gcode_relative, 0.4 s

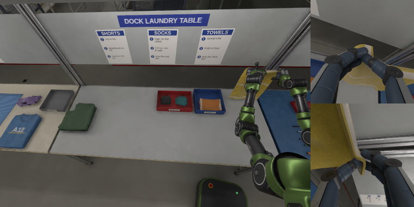R 953 -82 437, 100 0 -9, 9 -1 100, 0, tips 0 -6 146, 12 6 148, -12 5 147. L 919 127 440, 86 9 -51, 25 -93 26, 0, tips 0 5 145, 12 1 144, -12 -8 146. Base. Camera -70 612 1248, 53 18 -83, 25 -97 -5

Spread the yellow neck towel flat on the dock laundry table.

T1 G91 G1 X7.4 Y1.5 Z-0.8
T2 G91 G1 X7.4 Y1.7 Z0.4
M100 (base) -8.5 -2.2 0.0
